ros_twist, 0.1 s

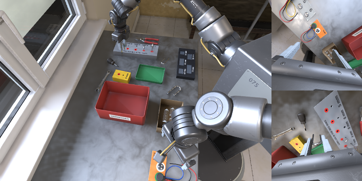R 359 -698 135, 0 0 -100, -86 -50 0, 33. L 457 -17 258, 0 0 -100, 0 -100 0, 110. Camera 623 72 846, -22 -51 -83, -90 44 -4

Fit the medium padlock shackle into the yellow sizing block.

right_twist: {linear: {x: 0.073, y: 0.103, z: 0.004}, angular: {x: 0.05, y: -0.03, z: -0.73}}
right_gripper: {position: 0.000}
left_twist: {linear: {x: 0.000, y: 0.000, z: 0.000}, angular: {x: 0.00, y: 0.00, z: 0.00}}
left_gripper: {position: 0.110}
